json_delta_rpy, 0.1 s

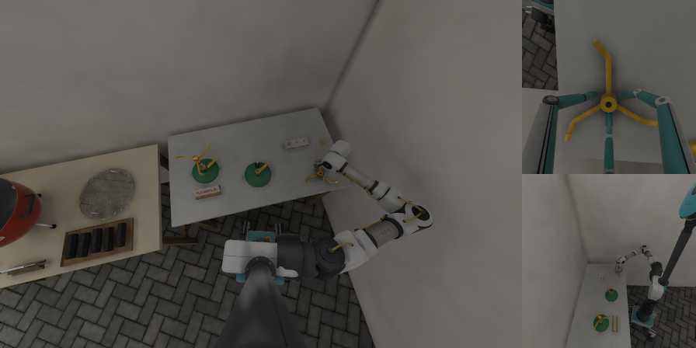R 489 -343 21, 0 0 -100, 99 -14 0, 48, tips 0 -31 200, 26 15 200, -26 15 200. Base. Camera 77 -6 1029, 36 3 -93, 6 -100 -1

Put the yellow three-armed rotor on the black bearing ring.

{"arm": {"position": {"x": -0.1, "y": 0.1, "z": -0.5}, "grip": 0.23, "thumb": {"thumb_x": 0.0, "thumb_y": 5.9, "thumb_z": 0.0}, "index": {"index_x": -5.4, "index_y": -3.1, "index_z": -0.1}, "middle": {"middle_x": 5.0, "middle_y": -3.0, "middle_z": -0.1}}}
